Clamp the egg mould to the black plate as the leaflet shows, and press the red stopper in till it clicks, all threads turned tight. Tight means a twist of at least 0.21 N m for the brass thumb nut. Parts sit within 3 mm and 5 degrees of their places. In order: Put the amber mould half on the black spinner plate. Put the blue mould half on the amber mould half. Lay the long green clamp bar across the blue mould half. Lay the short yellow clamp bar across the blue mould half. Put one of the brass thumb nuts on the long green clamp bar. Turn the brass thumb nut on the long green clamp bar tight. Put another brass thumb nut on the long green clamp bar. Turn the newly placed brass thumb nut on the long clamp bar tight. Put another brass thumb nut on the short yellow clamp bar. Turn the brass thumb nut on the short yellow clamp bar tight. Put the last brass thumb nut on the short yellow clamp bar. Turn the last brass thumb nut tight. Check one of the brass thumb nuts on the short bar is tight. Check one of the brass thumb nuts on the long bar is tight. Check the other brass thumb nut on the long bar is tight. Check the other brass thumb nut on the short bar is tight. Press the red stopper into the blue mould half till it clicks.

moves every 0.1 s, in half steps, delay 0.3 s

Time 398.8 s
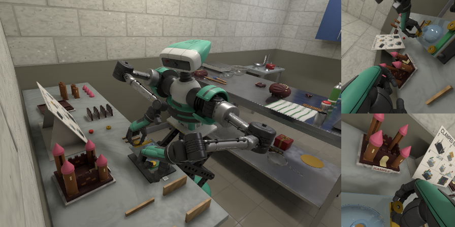C526 R469641449500600500401500488020t515531624i524565625m506568625r491540562l479540556e441571514 L489617372461591488562516423016t517474607i517431608m506456574r490460566l479461560e588593401

R500496497500534500500r499501497l500501498
R500496497500536500500e508520483
R500496500499536502500t511538480m496475489l500501498e503534482
R500496500499534502500t514539479i497485494r500501499
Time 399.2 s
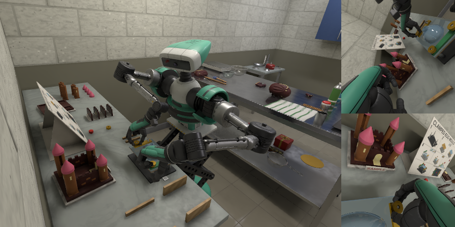C526 R469641449500600500400500505020t512531624i524564624m509569625r491540559l479540554e443572511 L489617372461591488562516423016t517474607i517431608m506456574r490460566l479461560e588593401

R500496500500536500500
R500496500500536500500
R502496501498522499500t518538480m497474488r500502499
R500496503498508499500
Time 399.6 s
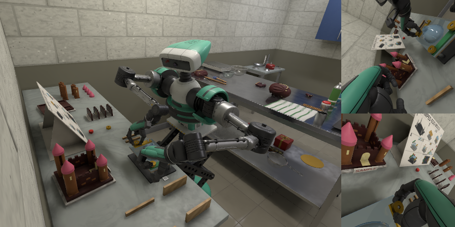C526 R469641448500600500405500530019t507532623i524562624m508569625r490541557l478541551e445577507 L489617372461591488562516423016t517474607i517431608m506456574r490460566l479461560e588593401

Rt520538479i496484494
hold
Rt515530486i497488495m501481492
Rt500510497i499496499m501493498
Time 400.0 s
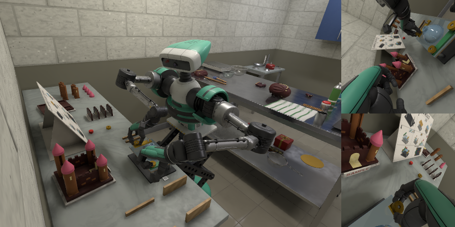C526 R468641448500600500411501545019t508532623i525563624m505569626r490543556l478542551e446579506 L489617372461591488562516423016t517474607i517431608m506456574r490460566l479461560e588593401

Rt485485505i502503500m501502500
Rt484480507i502505501m500504501
Rt484481506i501505501m500505501
Rt485481505i500504501m499504501
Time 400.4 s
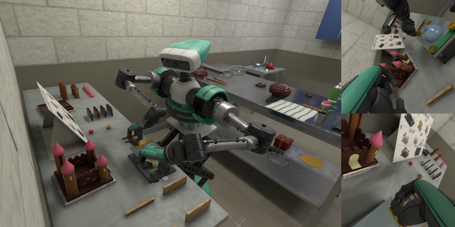C526 R467641448500600500411501546000t527550616i523560623m504566625r490543556l478542551e446579506 L488617372461591488562516423016t517474607i517431608m506456574r490460566l479461560e588593401

Rt486477504i500506501m500506500r500499501l500499501
Rt485471503i500510501m501508500r500499502
Rt492479500m502506499r500498506l500498505
R500500500t502494500i499504500m501502499r500499504l500499504
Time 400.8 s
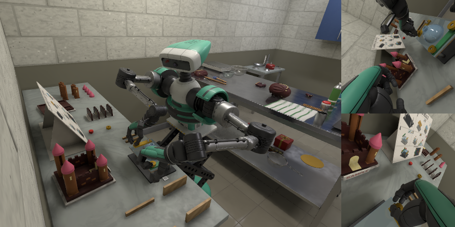C526 R468639447500600499412501547013t523541621i524565624m504572626r490543556l478542551e446578506 L489617372461591488562517423016t517474607i517431608m506456574r490460566l479461560e588593401

Rt505502500i499501500m501498499l501498504
Rt506503501m501497500r500498503l501499503
Rr500498503
Rr500499503
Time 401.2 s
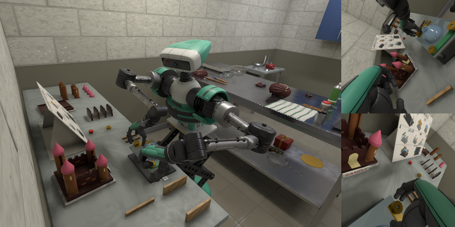C526 R468640449500600499411501546046t509515623i524575625m506578625r490541561l478540555e446579506 L489617373461591488562516423016t517474607i517431608m506456574r490460566l479461560e588593401

Rl500500501
Rt500502500i500498500m500497500r500501502l500500502
R499500502500498500500t500503500i500499500m500498500
R500500503502494501500t500508499i500496500m500496499r500501500l500501499
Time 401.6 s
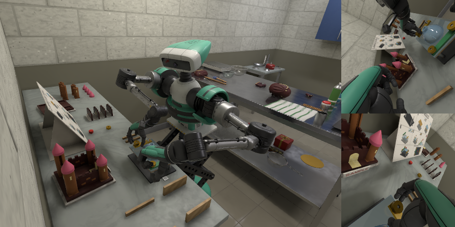C526 R469640448501600500411501546042t515518624i523575625m507576625r490539564l479539558e446579506 L489617373461591488562516423016t517474607i517431608m506456574r490460566l479461560e588593401

R500500503502490501500t500501500i501500500m500499500r500500501l500501500
R500500503500484500500t500506499i500497500m500496499r500500499l500500499
R499500502500460500500t500498500i500501500m500500501r500500501l501500501
R499498504500434500500e483454532
R501498506500422500500i500501500
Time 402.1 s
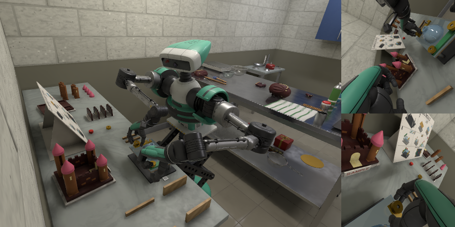C526 R469641449500600500409500542034t515523624i524572625m507572625r490540565l478539559e446579506 L489617372461591488562516423016t517474607i517431608m506456574r490460566l479461560e588593401

R502498504501422498500e472470547
R503502502501422498500e463494550
R502500501500426500500
R502498501500454500500
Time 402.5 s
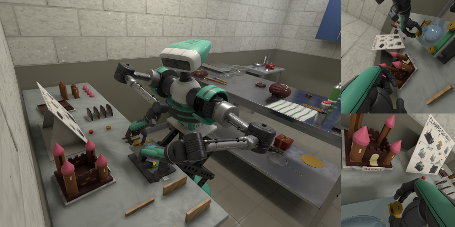C526 R469640449500600500400500501035t515522624i524572625m507572626r490540566l479539560e442572512 L489617372461591488561517423016t517474607i517431608m506456574r490460566l479461560e588593401

hold
hold
R500500500
Rt500502500i500498500m500496499
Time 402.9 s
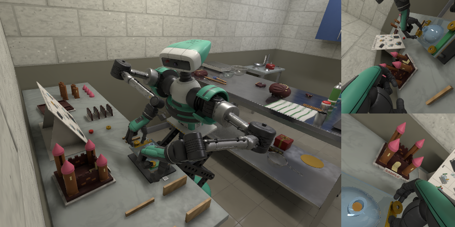C526 R469641449500600500412500453036t515522624i524572625m507572626r490540566l479539560e436571522 L489617373461591488562516423016t517474607i517431608m506456574r490460566l479461560e588593401

Rt500507500i500492500m500491499
Rt500511501i500489501m500487500
R500498500500502500500t500510501i500489500m500501500
Rt500501500i500499500m499498499
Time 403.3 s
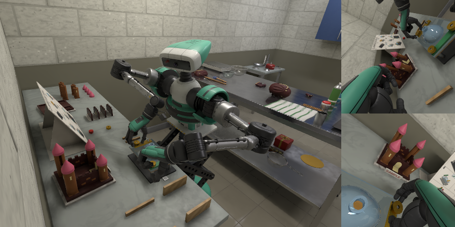C526 R469641449500600500412500453035t515522624i524572625m507571626r490540566l479539560e436571522 L489617372461591488562516423016t517474607i517431608m506456574r490460566l479461560e588593401

R503500502500504500500t501516494i498493496m499490495r500500498l500500499
Rt503530486i497485493m499481492r500500497l500500497
R500500500500504500500t504531486i497483493m499481491
R500498500500506500500t504533485i497481494m499479491r500500497l501500497
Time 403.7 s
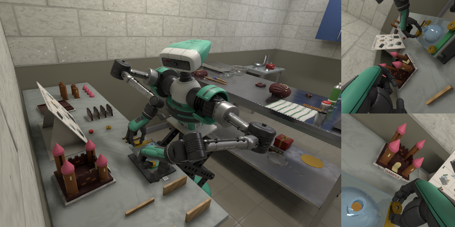C526 R469640449500600500411500454024t515528625i524565627m507569626r490540566l479539560e436571522 L489617372461591488562516423016t517474607i517431608m506456574r490460566l479461560e588593401

R502498501500512500500t505535483i497481493r500500497
R500498500500518500500t505539480i497479492m499477489l500500498
R500498500500524500500r500500497l500500498
R500498500500530500500t507539480l500500498
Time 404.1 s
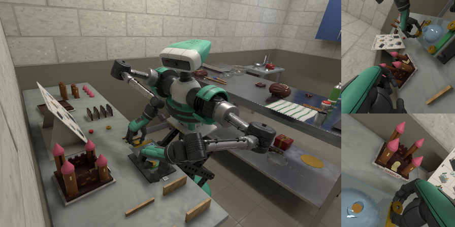C526 R469641449500600500410500457021t515530624i523564625m506567625r491540563l479539557e436571521 L489617372461591488562516423016t517474607i517431608m506456574r490460566l479461560e588593401

R500498500500534500500r499500497l500501498
R500496500500536500500
R500496500500536500500t512539480i498482493m496476489r500501498l500501498
R500496500499536502500e520498477
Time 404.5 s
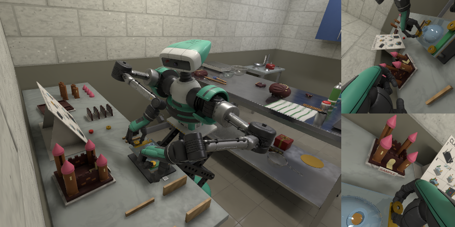C526 R469641449500600500404500473020t511530623i523563625m509567625r491540560l479539554e438572517 L489617372461591488562516423016t517474607i517431608m506456574r490460566l479461560e588593401

R497496500499536502500t516539480r500501499l500501499e521490478
R497496500500536500500
R497496500500524500500
Rt519538480i495482492r500502499
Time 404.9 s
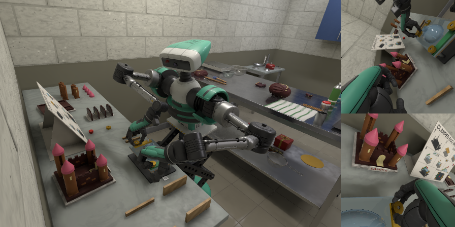C526 R469641448500600500400500499018t507531623i525561625m502567625r490541557l479541552e442573512 L489617372461591488562516423016t517474607i517431608m506456574r490460566l479461560e588593401

R497496500
hold
Rt516530487i495486494m505482492
Rt506511497i498495498m502494498
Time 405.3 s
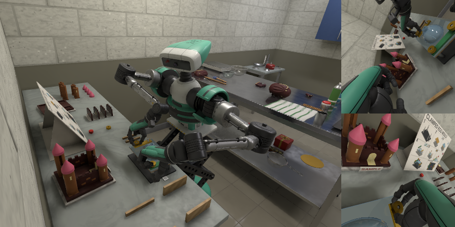C526 R469641449500600500401500515016t506532622i526560624m500565625r490542556l478541551e444573510 L489617372461591488562516423016t517474607i517431608m506456574r490460566l479461560e588593401

Rt500499500i500501500m499500500r500499500
Rt500499500i500501500m498501500
Rt501499500i500502500m498502500
Rt501499500i500503500m499502500
R500498500t503495500i500506500m500505500r500500502l500499501
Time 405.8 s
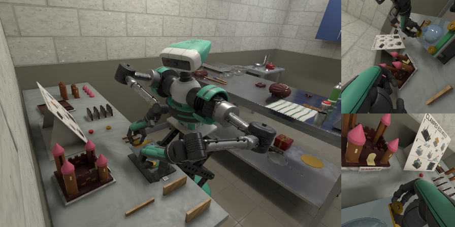C526 R469641449500600500401500515019t505530622i527561624m501566625r490543556l478541551e444573510 L489617373461591488562516423016t517474607i517431608m506456574r490460566l479461560e588593401

Rt507489501i499511501m503510500r500499504l500499504
Rt509490501i498510501m504508500l500499503
Rt506495501m504503500r500499506l501499506
Rt503499501i498502500m504499500
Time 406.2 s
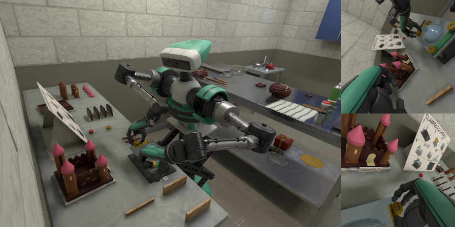C526 R468640449500600500401500516025t505527623i527565624m499569625r490542557l478541552e444573510 L489617373461591488562516423016t517474607i517431608m506456574r490460566l479461560e588593401

Ri499501500r500500504l501499504
Rt501501500
Rr499500502
hold
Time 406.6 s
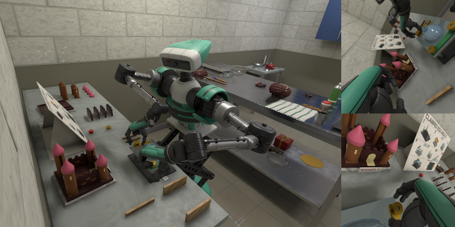C526 R468640448500600500401500516042t514518624i525575625m504576625r491540563l479539558e444573510 L489617372461591488562516423016t517474607i517431608m506456574r490460566l479461560e588593401

hold
R502500501500498500500i500499500m500499500
R502500501500494500500t501505500i499497500m500497500r500500499l500500499
R500500503500490500500t500501500i500498500m500498500r501500500l500500501
R500500503500482500500t501504500i500498500m500498500l500501500e494492511
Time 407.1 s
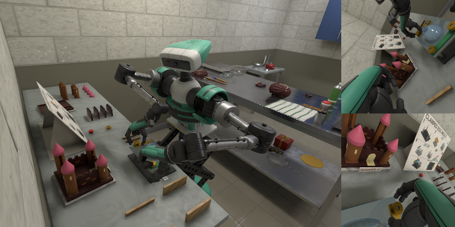C526 R468640449500600500401500515041t514519624i524575625m506575625r490540566l479539559e444573510 L489617373461591488562516423016t517474607i517431608m506456574r490460566l479461560e588593401

R500500503500462500500t501509498i500495499m500495498r500500498l500501498
R502500504501440498500t500502500i500499500m500499500r499500500l501500500
R502500504501428498500t500497500i500501500m500501500l500499501e466488549
R500498503498432499500t499495501r500500502
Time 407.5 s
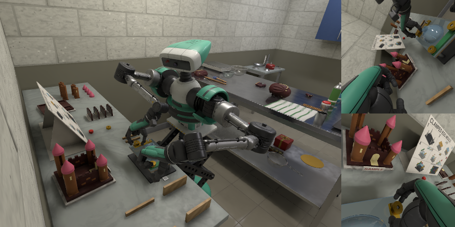C526 R469641449500600500400500504035t515522624i524572625m506572625r491540566l479539560e443572511 L489617372461591488562516423016t517474607i517431608m506456574r490460566l479461560e588593401

R500498503498458499500t500497501
R502500501500484500500
hold
hold
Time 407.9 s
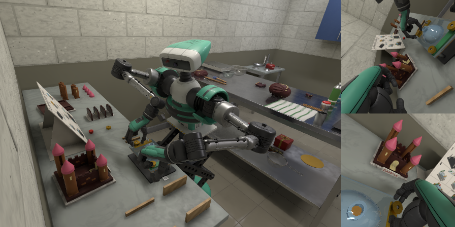C526 R469640449500600500410500457035t515522624i524572625m506572625r490540566l478539560e437570520 L489617373461591488562516423016t517474607i517431608m506456574r490460566l479461560e588593401

R500500500500502500500t500504500i500498500m500498500
R499498502500504500500t500509500i500492500m500492500
Rt500513500i500489500m500489500
R500498500500502500500i500489500m500498500
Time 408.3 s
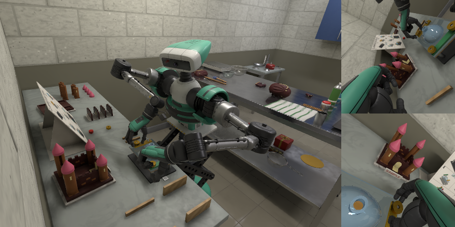C526 R469641449500600500411500454036t515521625i524572625m506572625r490540566l478539560e436570522 L489617372461591488562517423016t517474607i517431608m506456574r490460566l479461560e588593401

R502500501500502500500t501510497i499497499m500496498r500500499l501500499
R502500501500504500500t503527489i498490496m500488494r500500497l501500497
R502500501500504500500t505536482i497485493m499482491
R500500500500506500500t503528488i498487495m499485494r500500497l501500497
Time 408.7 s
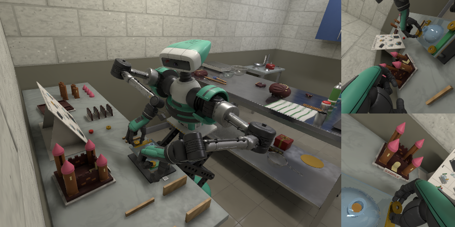C526 R469640449500600500410500456023t515528626i525565626m506568626r490540566l478539560e436570522 L489617372461591488562516423016t517474607i517431608m506456574r490460566l479461560e588593401

R500498500500512500500t504532486i497482494m499480492r500500497l501501497
R500498500500518500500t505536483i497481493m500479491r500500497e512492487
R500498497500524500500t506540480i496479492m500477490r500500497l500500498
R500498497500530500500t507542478i496478492m500476490r500500497l500500498
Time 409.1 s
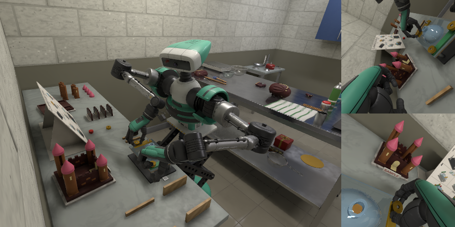C526 R469641449500600500409500459021t515531624i524565625m505568625r490540563l479539557e437571521 L489617372461591488562516423016t517474607i517431608m506456574r490460566l479461560e588593401

R500498497500534500500l500500498
R500498497500534500500t510542477i497480492m499476489r500501498l500501498
R500498500499536502500
R500498500499536502500t515542477m498475488r500501498l500501499
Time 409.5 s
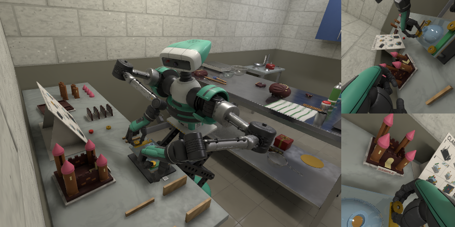C526 R469641449500600500403500478020t511531624i523563625m507568625r490540559l479539554e439570517 L489617372461591488562516423016t517474607i517431608m506456574r490460566l479461560e588593401

R500498500500536500500
R499496502500534500500t519542478m497474488r499501499l500501499
R499496502500522500500e502516491
Rt522542477i497483493m497473487r499502499
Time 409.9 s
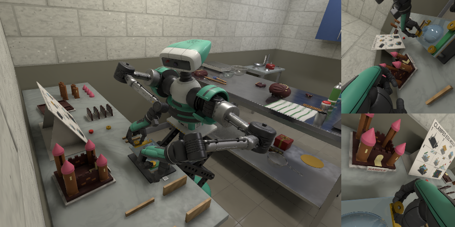C526 R469641448500600500400500504018t505532623i524562624m509569626r490541557l479541552e443572512 L489617372461591488562516423016t517474607i517431608m506456574r490460566l479461560e588593401

hold
Rt523542476m502474488
hold
Rt522542476i495481492m505478489
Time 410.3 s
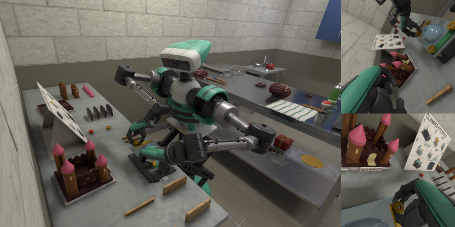C526 R469641448500600500401500516018t505532623i524561624m503568626r490542556l478541551e444575509 L489617372461591488562516423016t517474607i517431608m506456574r490460566l479461560e588593401

Rt512523492i497490496m506489495
Rt499500500i500499500m501500500
Rt498499500i499499500m498500500
Rt499499500i499500500m499502500
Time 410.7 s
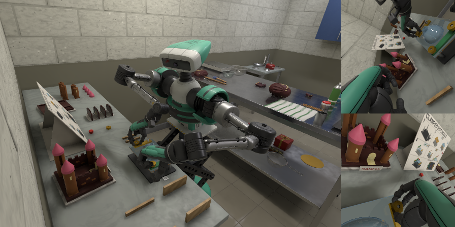C526 R469641449500600501401500515017t508533623i526563625m502566625r490543556l478541551e444575509 L489617373461591488562516423016t517474607i517431608m506456574r490460566l479461560e588593401

Rt501499500i499502500m499502500
Rt501499499i500503499m499502499
Rt505490500i500510500m501509500r500499504l500500502
Rt509487500i499511500m503510500l500499503
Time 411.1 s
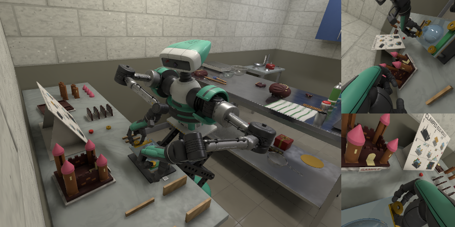C526 R469640448500600500401500516022t505529623i526564625m500568626r490543556l478541551e444575509 L489617372461591488562516423016t517474607i517431608m506456574r490460566l479461560e588593401

Rt508490501i498507501m504507500r501497504l501498506
Rt505497501m504501500r500499505
Ri499500500m503497500r500499505l500500503
Rm502497500r500500504l500500502
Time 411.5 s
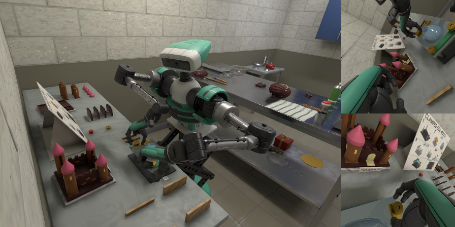C526 R469640448500600500401500516042t512519623i525574625m502577625r490542559l478541553e444575509 L489617372461591488562516423016t517474607i517431608m506456574r490460566l479461560e588593401

Rl500500502
Rr500500502
Rm501500500r500500501
R500482500t500497500i500504500m501504500e505478504
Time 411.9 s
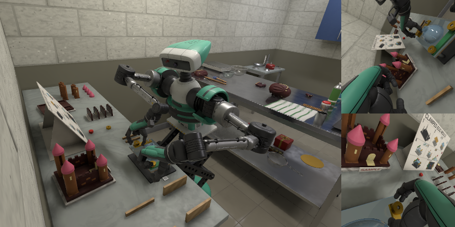C526 R469640448500600500401500516042t515518624i524574625m506575625r490540565l478540558e444575509 L489617373461591488562516423016t517474607i517431608m506456574r490460566l479461560e588593401

R499452502e513446512 Le500502500
R490428507499490502500m500503500e514420531
R478418516501472506500e496426555
R465424524501458508500e476446572
R459450532501450508500e462470581
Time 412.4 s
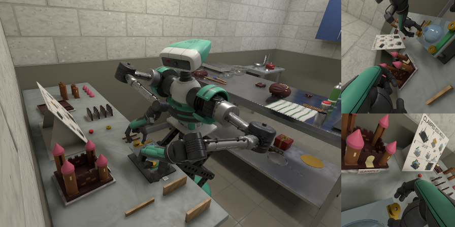C526 R468635448500600500401500516047t515516624i524577625m506578625r490540566l478540559e445569510 L489617372461591488561517423016t517474607i517431608m506456574r490460566l479461560e588593401

R456470535500444507500
R457482538500444507500
R458492539498444506500
R459498542496444505500e449534614
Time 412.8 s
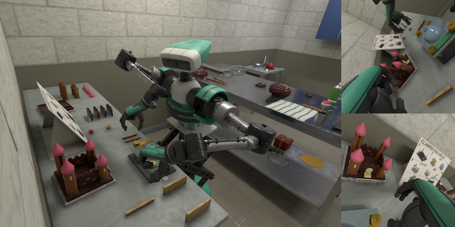C526 R462621453494600499401494488048t515515624i524578625m506579625r490540566l478540559e442557525 L489617372461591488562517423016t517474607i517431608m506456574r490460566l479461560e588594401

R458504543498444503500
R456506545498444503500
R458510546498442503500
R458512549496442502500
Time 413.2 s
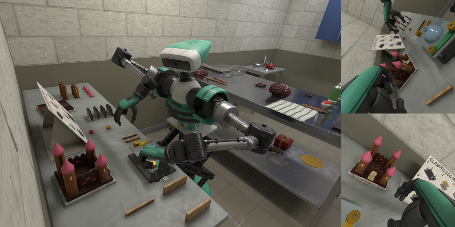C526 R453619461491599494415489448048t515515624i524578625m506579625r490540566l478540559e431561548 L489617372461591488562517423016t517474607i517431608m506456574r490460566l479461560e588594401

R458516549498444499500
R458516549500444500500
R457518550500442500500
R457520550500442500500
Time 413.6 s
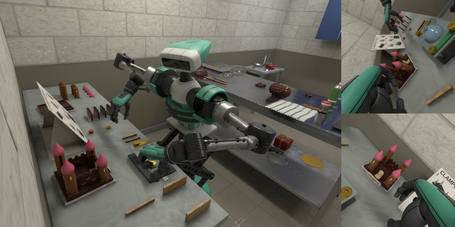C526 R443621471492599488445485418048t515515624i524578625m506579625r490540566l478540559e427574576 L489617372461591488562517423016t517474607i517431608m506456574r490460566l479461560e588594401

R457520550500442500500
R459522552501442498500
R460524553503442500500
R462528554504442501500
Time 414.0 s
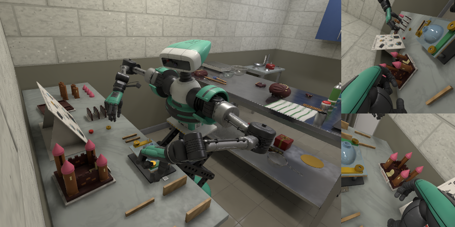C526 R435625482497599485484485402048t515515624i524578625m506579625r490540566l478540559e433586597 L489617373461591488562517423016t517474607i517431608m506456574r490460566l479461560e588594401

R462530554506442502500e495504494
R465532554508442503500e489498484
R466538555509442504500e486496479
R468544553510446507500
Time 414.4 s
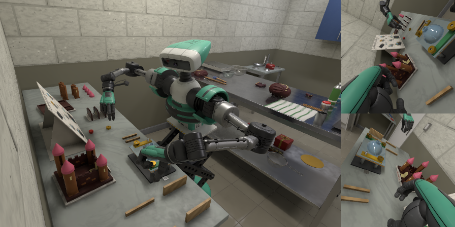C526 R426630494503599487525487404048t515515624i524578625m506579625r490540566l478540559e437591603 L489617373461591488562516423016t517474607i517431608m506456574r490460566l479461560e588594401

R474550545511454508500
R484554535510466507500
R492542521505478506500
R497520508
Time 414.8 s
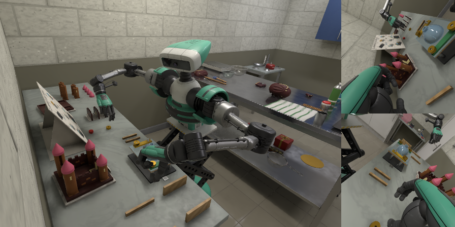C526 R419639506504600494563493422048t515515624i524578625m506579625r490540566l478540559e435591600 L489617373461591488562516423016t517474607i517431608m506456574r490460566l479461560e588593401

R499504502
hold
hold
hold
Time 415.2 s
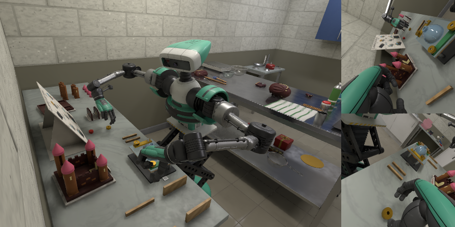C526 R416647511500600499575499434048t515515624i524578625m506579625r490540566l478540559e433592598 L489617373461591488562516423016t517474607i517431608m506456574r490460566l479461560e588593401

R497522500502500501500
R494544501
R496550502
R499542502
R500524500
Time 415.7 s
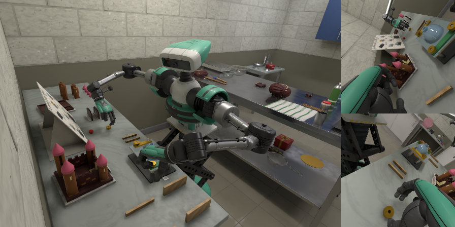C526 R416651512500600500575500434048t515515624i524578625m506579625r490540566l478540559e433592597 L489617373461591488562516423016t517474607i517431608m506456574r490460566l479461560e588593401

hold
hold
hold
Rt500506500i500495500m500494500
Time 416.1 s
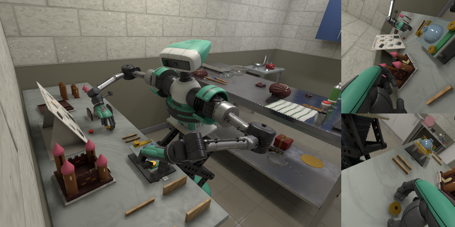C526 R415658512500600500575500434048t515515624i524578625m506579625r490540566l478540559e432594596 L489617373461591488562516423016t517474607i517431608m506456574r490460566l479461560e588593401

Rt500512500i500489500m500489500
R502500501t500512500i500489500m500488500
Rt500511500i500489500m500488500
Rt501500500i499500500m500499500
Rt501504499i499500500m500500499r500500499l501500499
Rt501510497i499499499m500498498r500500497l501500497
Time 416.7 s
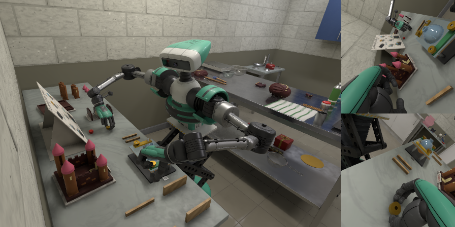C526 R415658512500600500575500434029t515525624i524569625m506569625r490540566l478540559e432594596 L489617373461591488562516423016t517474607i517431608m506456574r490460566l479461560e588593401

Rt501512497i500496499m500495498
Rt500512497i500492499m500492498r500500497
Ri499492498r500500497l500500498
Rl500500498
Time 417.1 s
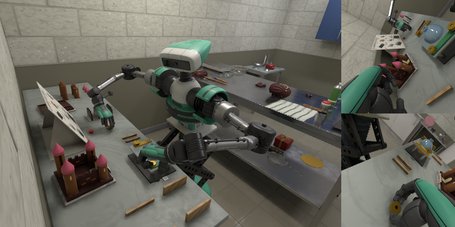C526 R415658512500600500575500434024t515528624i523567625m506567625r490540565l479540558e432594597 L489617373461591488562516423016t517474607i517431608m506456574r490460566l479461560e588593401

Rr500500497l500501498
Rt501510498i500496499m500495498r500500497l501501498
R500490500l500501498
R500472500r500501498l500501498
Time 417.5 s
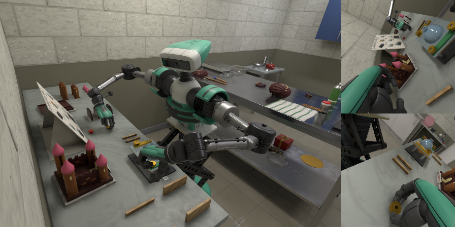C526 R415658512500600500575500434022t515528624i523566625m507566625r490540561l479540555e432594597 L489617373461591488562516423016t517474607i517431608m506456574r490460566l479461560e588593401

R506454495501492506500i499496499l500501498
R520444487501482516500e498478496
R535446476499470524500t500512497i499495499m499494498r499501499
R546454469498460529500t501513496i499494499m499493498
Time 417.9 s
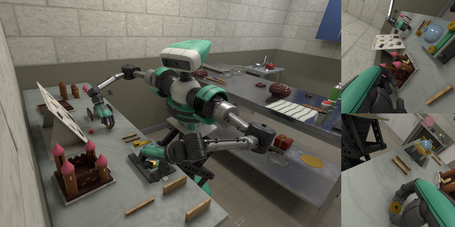C526 R415655512500600500575500434023t515528624i524566625m507566625r490540558l479541553e432594597 L489617373461591488562516423016t517474607i517431608m506456574r490460566l479461560e588593401

R554462465496456529500t501515495i499493498r500501499
R556468462492452527500t501514496m500492497r500501499
R559472461492450521500
R560474460491448516500r500501499
